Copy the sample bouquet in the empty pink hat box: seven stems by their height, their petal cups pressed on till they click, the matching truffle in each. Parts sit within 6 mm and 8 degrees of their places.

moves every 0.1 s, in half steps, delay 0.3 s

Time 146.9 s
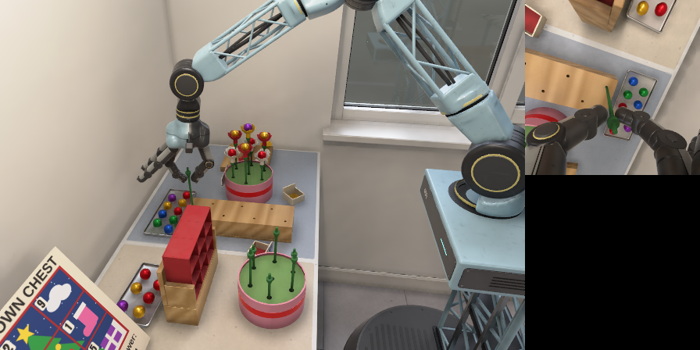C533 R450644476491600498401490486010t500481675i530622660m500514677r470620661e558520484

Rt500505500m500494500
Rt500501500m500497499
Rt500506497i500503497m500489495r500501499
Rt500512494i500499500m500480490r500498502
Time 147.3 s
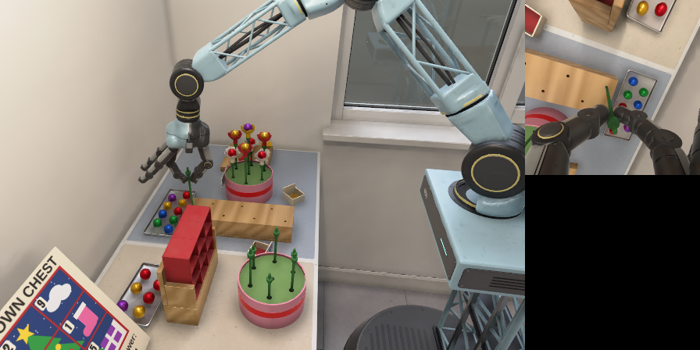C533 R450644476491600498401490486004t500485676i530619662m500511679r470621660e558520484

Rt500515493i500496503m500477488r500494505
Ri500495504r500492506
R500496500t500514494i500496503r500492506
R500476500r500494504
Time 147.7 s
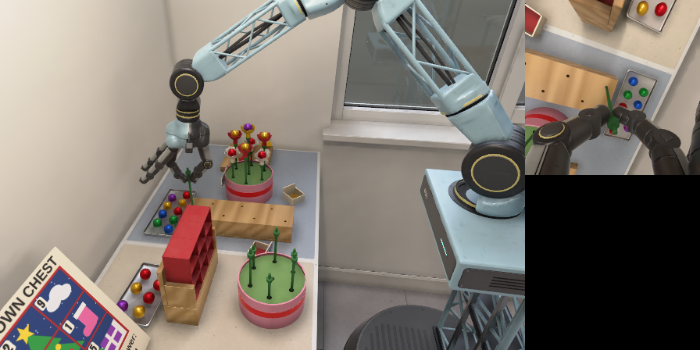C533 R450644476491600498401490486000t500486675i530615665m500510678r470619662e558520484

R500450500i500498501r500494504
R502430500i500498501r500494503
R502422500i500498501r500494503
R502418498i500495503r500495503
